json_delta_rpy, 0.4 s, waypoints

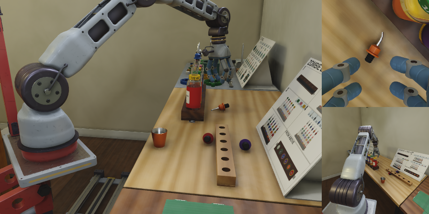R 1020 -22 141, 6 -8 -99, -2 100 -8, 37, tips 18 -26 147, 18 26 147, -18 26 147, -18 -27 147. Base. Camera 148 -830 400, 54 78 -31, 82 -57 -1

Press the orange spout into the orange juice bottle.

{"arm": {"position": {"x": -12.7, "y": -15.2, "z": -59.7}, "rotation": {"roll": 12.1, "pitch": 2.8, "yaw": -13.7}, "thumb": {"thumb_x": 0.0, "thumb_y": -0.1, "thumb_z": 0.0}, "index": {"index_x": 0.0, "index_y": -0.1, "index_z": 0.5}, "middle": {"middle_x": 0.0, "middle_y": 0.7, "middle_z": 0.3}}, "base": {"forward": -0.5, "left": -0.2, "turn_left": 0.0}}
